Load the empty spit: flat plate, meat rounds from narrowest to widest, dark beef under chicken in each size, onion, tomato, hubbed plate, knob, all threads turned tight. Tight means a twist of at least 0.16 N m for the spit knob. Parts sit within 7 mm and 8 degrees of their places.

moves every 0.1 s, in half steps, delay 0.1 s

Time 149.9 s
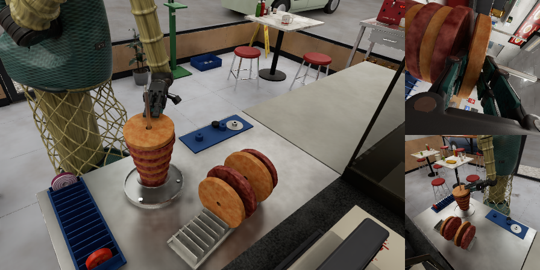C537 R468623431498514401500401486026e440499474

R501498552e509502521
R507492552501500498500e502494522
R517482550507502494500e490482515
R531480542514504486503e481476499
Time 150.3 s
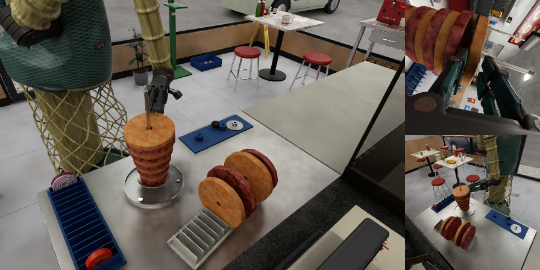C537 R468623441498514401499401486026e442499478

R547486529521506480500e477480476
R563496516524508477500e477488461
R575500506527508476500e479494455
R581502497527506476500e483500450
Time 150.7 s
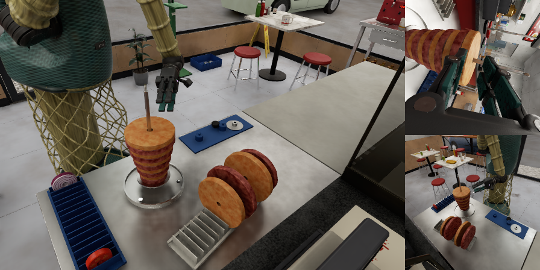C537 R478620448497529404485405472029e437495474

R585502490527504476500e484506447
R589506486528504477503e486514443
R590510479528504477500e487520439
R587510476528504477500e487522439
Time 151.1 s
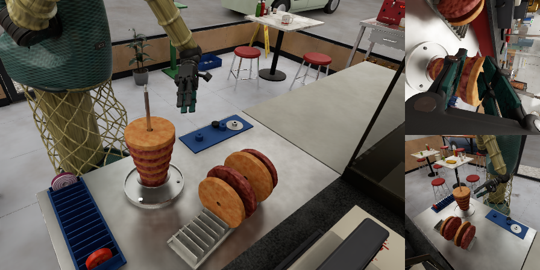C537 R497620447499548412467417455029e434497463

R584508471530504477500e488524437
R583506468530504477500e487528435
R580508467530504477500e486532437
R574510464530504479500e484534438
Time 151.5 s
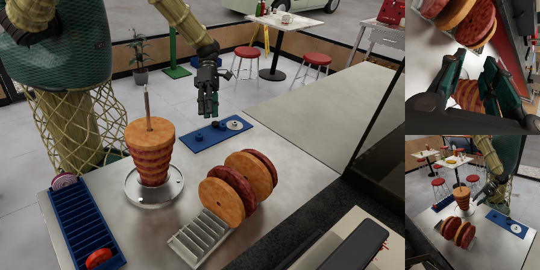C537 R516622441504566425452436440032e432502450

R568510464530502479500e484536438
R562510466530502479500e482538437
R558510467531504480500e480540436
R552514467531504480500e479542438
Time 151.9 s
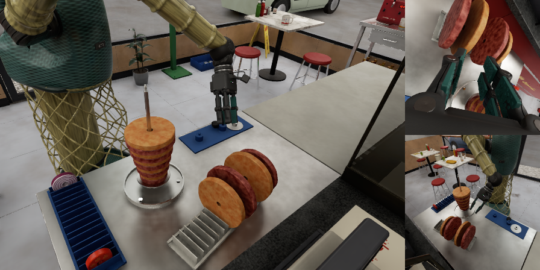C537 R531624434513580441442458430032e429510437

R545516468531504480500e476544439
R538520474531504482500
R534522474531504482500
R525526480525504484500
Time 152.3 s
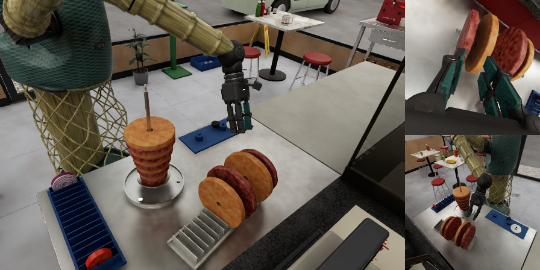C537 R541626427521588459436481426032e425520425

R517530483517504489500
R513526490510502495500
hold
hold
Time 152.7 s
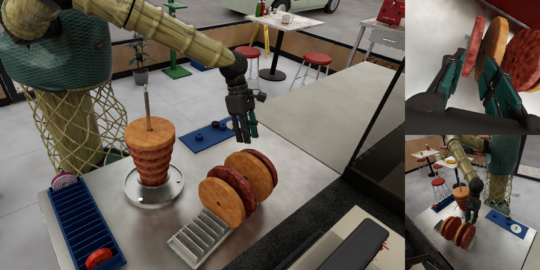C537 R546633423529592473433500426032e423527418

hold
hold
hold
R500502500
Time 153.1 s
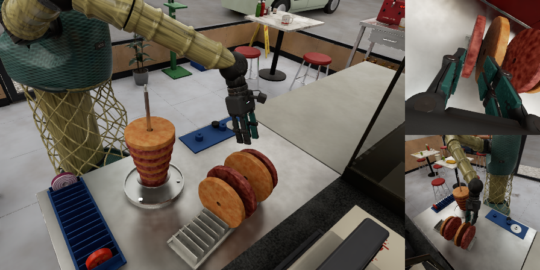C537 R546633423529592474433500426032e423528418

hold
hold
hold
R504512500500500500497e503512497
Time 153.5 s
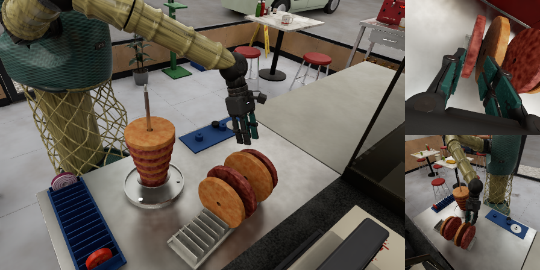C537 R546633423529592474433500426032e423528418

R510526495e511524498
R514540491e518528503
R517548489e518532503
R516548487e519536501
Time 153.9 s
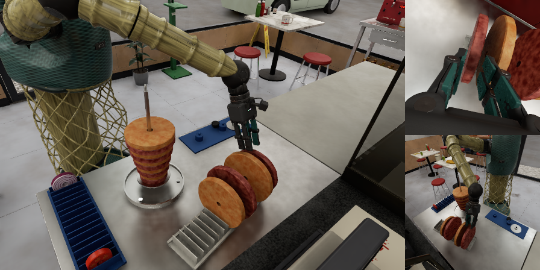C537 R548639422528592474433500426029e426532418

R514548486e520534504
R513540488e516528504
R509530493e510522502
R505514498e504512500
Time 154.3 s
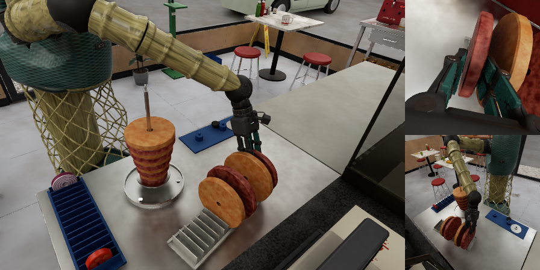C537 R552650418528592474433500426029e430540419

hold
hold
hold
R500498500500500500485
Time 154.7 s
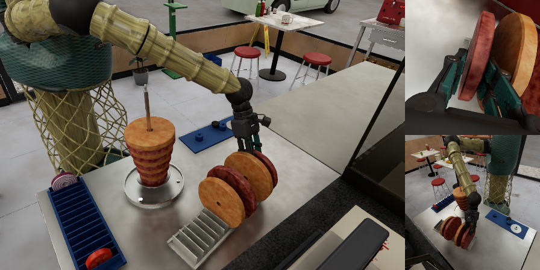C537 R552651418529592474433500426029e431541419

hold
hold
hold
hold
R501500503500500500492
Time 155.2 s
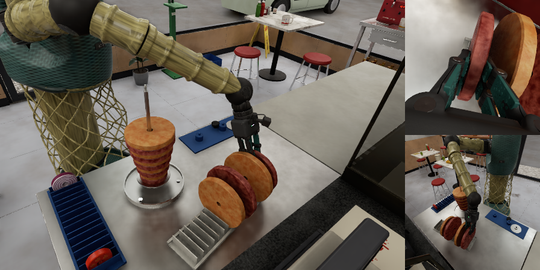C537 R552651418529592474433500426020e431541419

hold
hold
R500500500
R500490500
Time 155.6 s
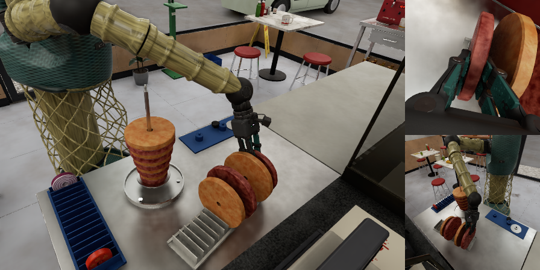C537 R552651418528592473433499426020e431541419

R500472500
R500442500
R499414504e479458498
R498394506496500500500e478450502
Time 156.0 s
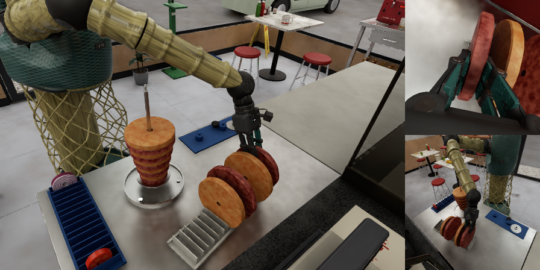C537 R552643418528592474433500426020e429538419

R495390507495498502500e480446507
R495390507492498505500e483442515
R493390508489500506500e491440524
R490390513486500509500e495438535
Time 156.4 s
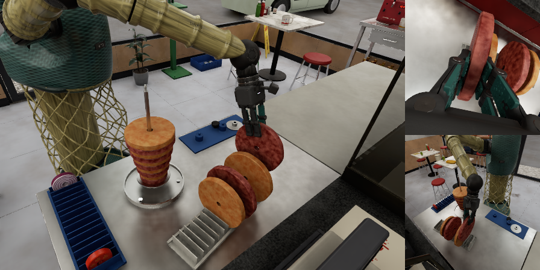C537 R551623419526592471433496426020e425527420

R485392518482498514500e500438543
R481392521476498517500e503438548
R476394523473498520500e504438555
R469398524472496521500e503438559
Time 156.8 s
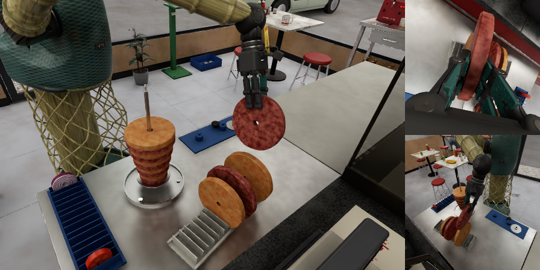C537 R547597423515589457436476427020e424513428

R465402529472496521500e500438560
R457410533470496523500e496440561
R450422534470496523500
R446434535472494523500
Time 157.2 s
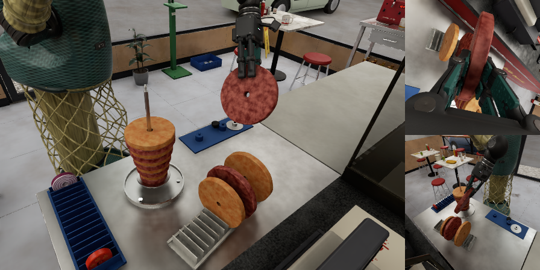C537 R539577429503580440444451433020e424500441

R439442534472494523500e486446552
R429452533469494524500e481450548
R423464532469494524500e479450548
R419476531470494523500e475454546
